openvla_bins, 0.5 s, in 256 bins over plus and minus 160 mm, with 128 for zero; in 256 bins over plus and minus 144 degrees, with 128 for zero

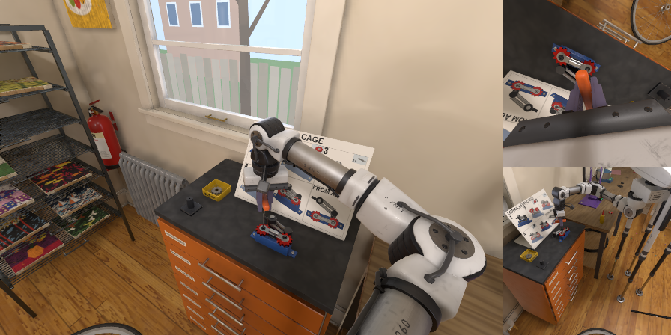R 36 109 654, 0 83 55, -99 6 -9, 15. Base. Head -8 33. Camera 595, 0 -84 -55

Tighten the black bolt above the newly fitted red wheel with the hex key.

128 130 131 128 128 128 0 128 128 128 128 128
